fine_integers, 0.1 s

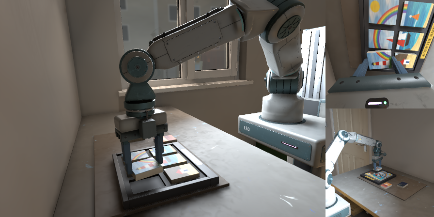R 673 162 69, -1 -1 -100, -98 -17 1, 67. Base. Camera 757 583 291, -30 -93 -21, -95 32 -5
67335,16228,6917,23989,-20108,20,6733,0,0,0

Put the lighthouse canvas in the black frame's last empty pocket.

67276,17042,6301,22759,-21575,109,6396,0,0,-5
